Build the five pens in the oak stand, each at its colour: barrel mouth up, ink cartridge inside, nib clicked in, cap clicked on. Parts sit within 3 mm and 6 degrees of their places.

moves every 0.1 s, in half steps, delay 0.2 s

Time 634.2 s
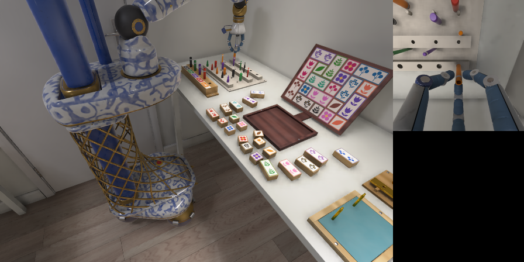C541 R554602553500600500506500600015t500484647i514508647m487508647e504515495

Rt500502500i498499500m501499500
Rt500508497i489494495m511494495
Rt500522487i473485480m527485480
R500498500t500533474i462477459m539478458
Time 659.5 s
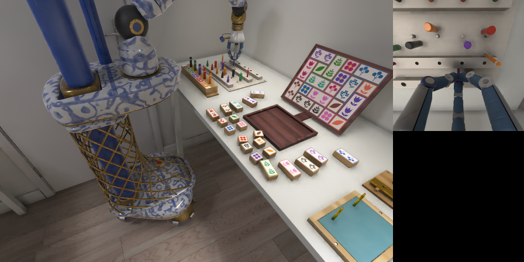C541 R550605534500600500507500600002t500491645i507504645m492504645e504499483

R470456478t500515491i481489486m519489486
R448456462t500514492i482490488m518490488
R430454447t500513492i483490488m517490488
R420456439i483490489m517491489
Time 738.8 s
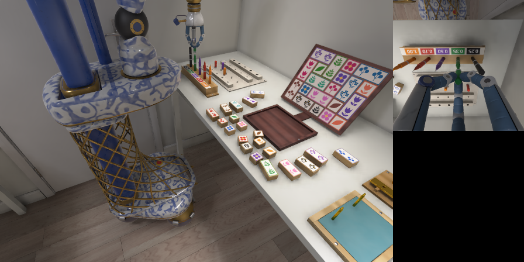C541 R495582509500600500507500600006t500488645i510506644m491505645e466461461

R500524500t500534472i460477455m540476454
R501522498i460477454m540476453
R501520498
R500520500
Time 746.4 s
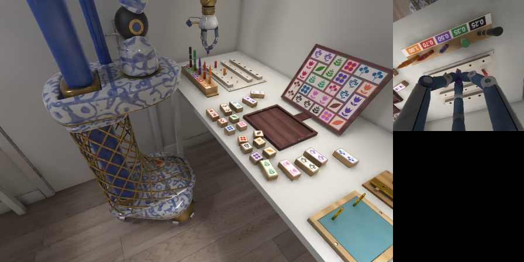C541 R508580504501600501538499593007t500489644i510506644m490506644e469461459

R469484468497494503500
R487494484
R495500496500498500500
R500500500
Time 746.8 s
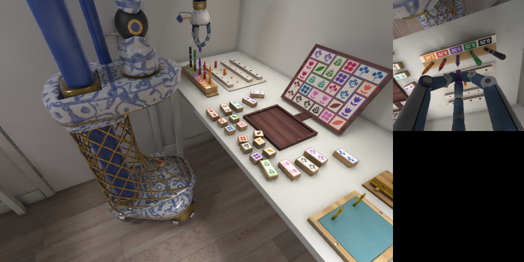C541 R501576496500600500533500594007t500489644i510506644m490506644e460457453

R500500500499500502500
hold
hold
R500512500t500528480i466480467m533480469
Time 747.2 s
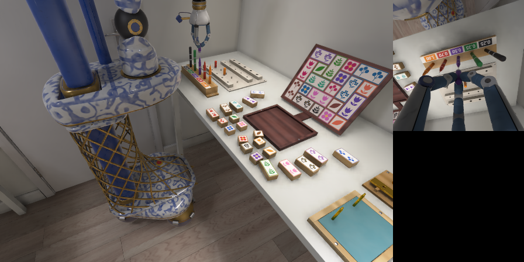C541 R501576496500600500533500595007t500489644i510506644m490506644e461458454

R498526499t500533473i461478456m538478459
R500534500t500534472i460477454m539477457
R500536500t500534471m539477456
R498534499t500534472
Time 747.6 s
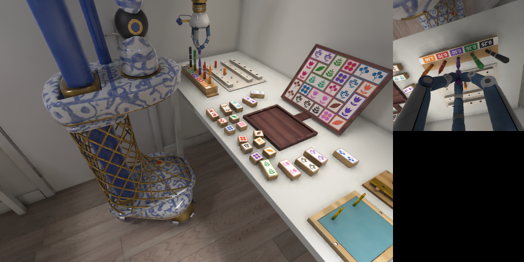C541 R501581496500600500533500595006t500489644i509506644m490506644e464459455

R500530500
R500524500501500498500
R500520500
R500520500
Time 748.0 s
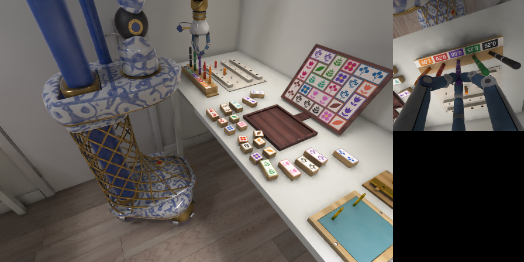C541 R501587496500600500533500594006t500490644i509506644m490506644e468460458

R501520498
R501522498
R500524500
R500526500
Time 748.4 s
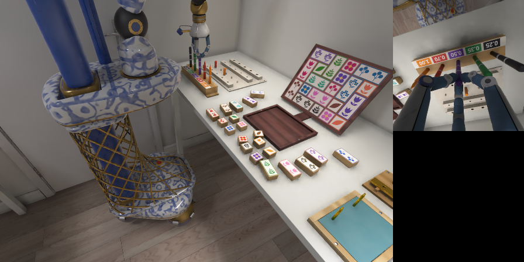C541 R501589496501600500533499595006t500490643i509507643m490506643e470461459

hold
R499514497
R499504497
R501494498
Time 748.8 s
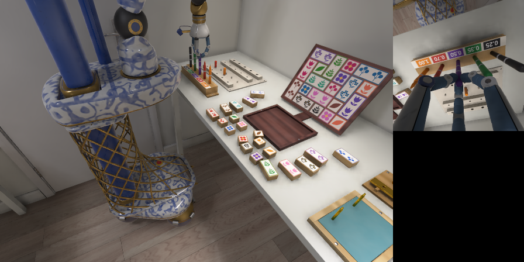C541 R501589497501600501533499595006t500490643i509507643m490506643e470461459

R500484500
R500484500
hold
hold
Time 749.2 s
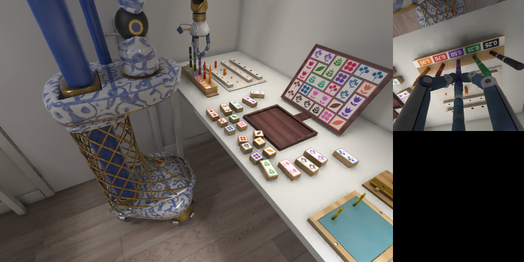C541 R501586496500600500533500594006t500490643i509507644m490506644e468460458

hold
R500508500t500529478i465478464m536479464
R500516500t500513492i482489488m518490488
Rt500499500i499500500m501500500
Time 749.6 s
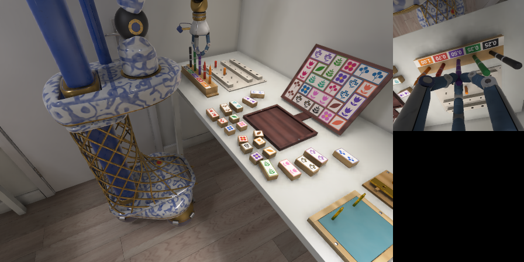C541 R501587496500600500533500594006t500490643i509507644m490506644e468460458

R500504500t500499500i500501500m499500500
Rt500499500i501501500m499501500
Rt500499499i501501499m499501499
R500500500t500496500i504502500m497502500
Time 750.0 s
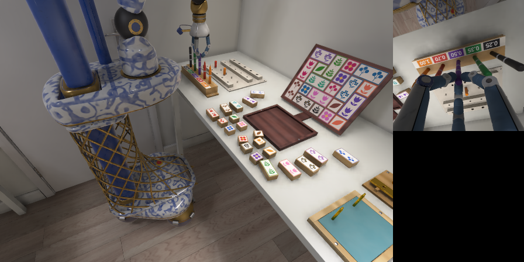C541 R501588496500600500533500594011t500487644i511508645m488507645e469461459

R500496500t500489501i509505501m491505501
R500480500t500489502i510505502m490505502
R502466501t500492502i508503502m493504502
R508460514500496500500i504501501
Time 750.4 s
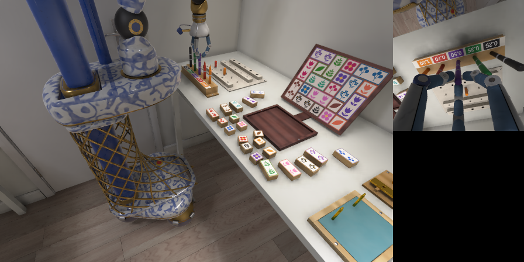C541 R501587497500600500533500594027t500478645i518512645m481511645e468460458

R518466532500494500500t500499501
R534488557500490500500
R546514578500486500500
R553534589500484500500
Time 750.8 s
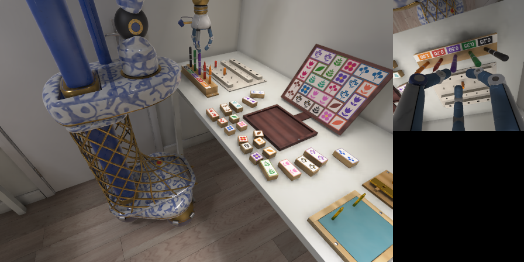C541 R505581503500600500529500596034t500475646i522513646m478513646e468460459

R553546589500484500500
R551556587502484501500
R550562584503484499500
R546566578503484499500
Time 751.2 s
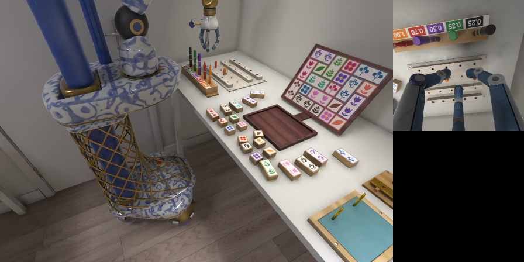C541 R515589521499600499517501598034t500475646i522513646m478513647e483472472

R539566568501488498500
R528558546501492498500
R516546527503494497500
R507526511
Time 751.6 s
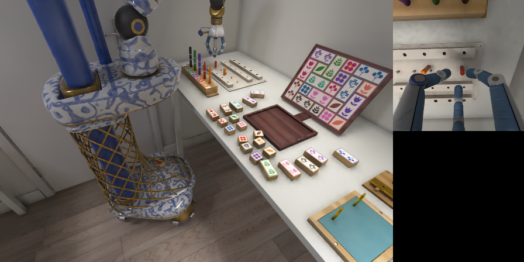C541 R524602535499600499508501600034t500475646i522513646m478513647e493486483

hold
hold
hold
hold
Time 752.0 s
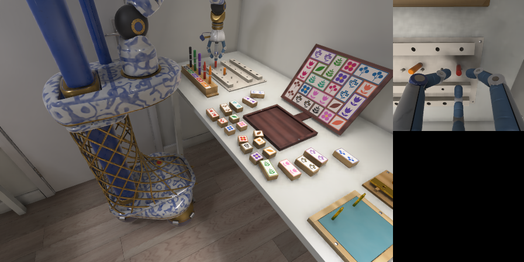C541 R525606537500600500507500600034t500475646i522513646m478513647e494488485

R500508500t500502500i498499500m502499500
R501518503t500504500i496498500m504498500
R501528503t500502500i499499500m502499500
R500532500t500510496i487492494m514492494
R500526500t500501500i499499500m501499500
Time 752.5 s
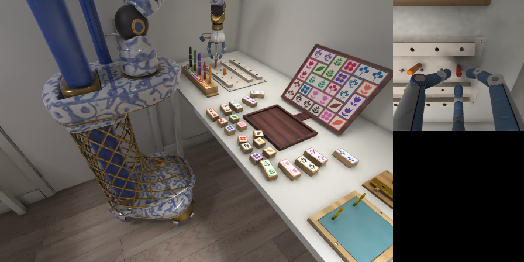C541 R525608537500600500507500600029t500477646i520511646m480512647e495490486

R500516500t500510496i487493494m513492494
R500508500t500519490i477487485m523487484
Rt500497502i504502502m496502502
Ri509505505m491505505
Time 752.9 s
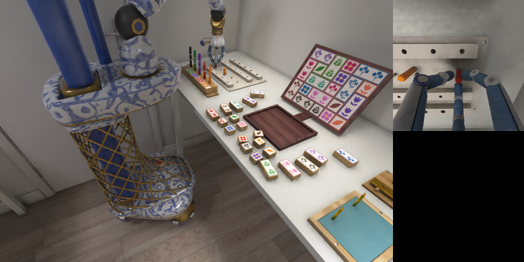C541 R525613537500600500507500600017t500482645i514508644m487508644e496492487

Rt500492504i510506505m489506505
Rt500499502i503502503m497502503
Rt500505500i496498500m504498500
Rt500507499
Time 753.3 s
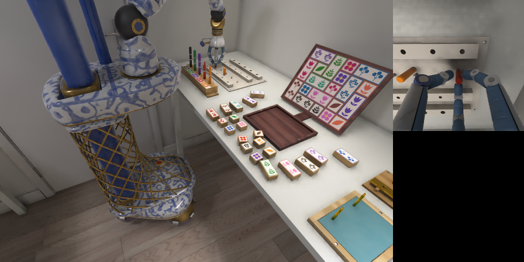C541 R525613537500600501507499600026t500479647i518510647m482510647e496493487

Rt500503499i497498499m503498499
Rt500517491i479488487m521488486
Rt500501500i498499500m502499500
Rt500510495i487492492m513492492
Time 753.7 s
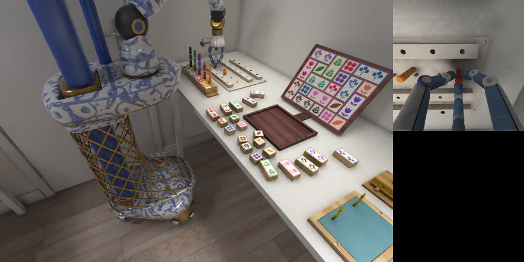C541 R525613537500600501507499600015t500485646i514508646m487508647e496493487

Rt500521487i474485480m526485480
R500496500t500528481i467481470m533481470
R500484500t500524485i471484476m529484476
R499470497t500522486i473485478m527485478
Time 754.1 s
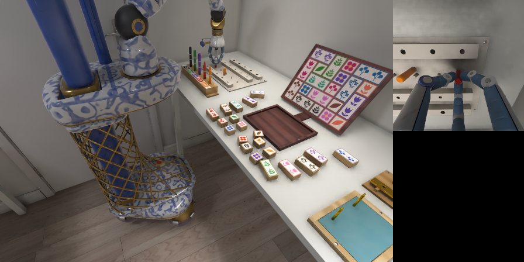C541 R525613537500600501507499600007t500488645i510506645m490505645e496492487

R495460485t500521487i474485479m526485479
R490456469t500520488i475485481m525486481
R483448447i476486481
R477440430t500519488
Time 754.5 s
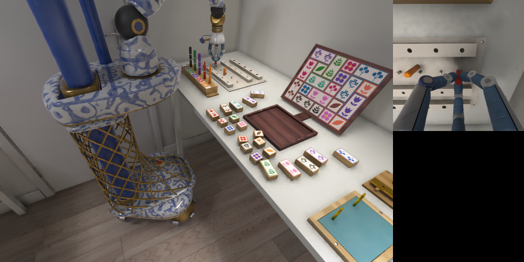C541 R524607535501600501507499600007t500488645i510506645m490505645e494486483

R473438418i476486482m524486482
R470440412i477486482
R471442411
R472442409
